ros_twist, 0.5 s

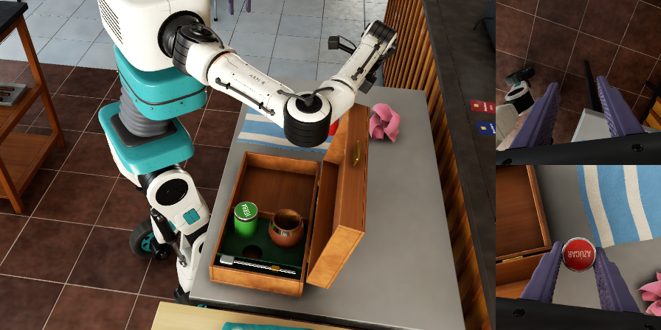R 377 -342 182, -14 27 -95, 88 48 1, 40. L 449 299 179, 0 0 -100, 98 -20 0, 50. Base. Camera -312 -1118 973, 35 63 -69, 87 -49 0

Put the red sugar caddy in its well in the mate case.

right_twist: {linear: {x: -0.223, y: -0.023, z: 0.003}, angular: {x: 0.00, y: 0.01, z: -0.36}}
right_gripper: {position: 0.030}
left_twist: {linear: {x: 0.000, y: 0.000, z: 0.000}, angular: {x: 0.00, y: 0.00, z: 0.00}}
left_gripper: {position: 0.050}
cmd_vel: {linear: {x: 0.000, y: 0.000}, angular: {z: 0.000}}
